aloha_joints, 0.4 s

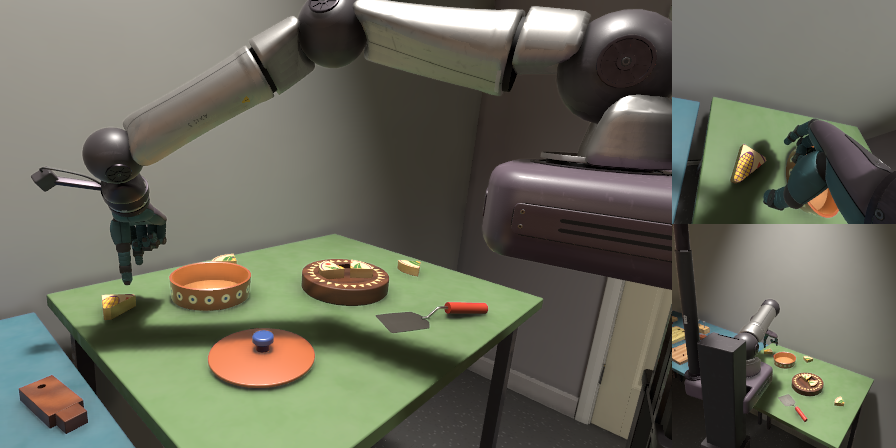R joints -6 82 37 52 92 -63 -73, 722 149 82, -1 -3 -100, 70 -71 2, 51, tips 15 2 124, 15 92 126, 6 43 74, -10 40 66, -22 39 59. Torso joints 864. Base. Camera 64 567 354, 50 -83 -24, -85 -53 7
[-0.101, 1.430, 0.641, 0.909, 1.601, -1.102, -1.265, 0.53, 0.015, 0.002, 0.124, 0.015, 0.092, 0.126, 0.006, 0.043, 0.074, -0.010, 0.040, 0.066, -0.022, 0.039, 0.059, 0.864, 0.000, 0.000, 0.000]

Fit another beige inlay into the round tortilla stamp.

[-0.160, 1.541, 0.651, 0.745, 1.569, -1.008, -1.378, 0.53, 0.015, 0.002, 0.124, 0.015, 0.092, 0.126, 0.006, 0.044, 0.074, -0.010, 0.040, 0.066, -0.021, 0.039, 0.059, 0.864, 0.000, 0.000, 0.000]
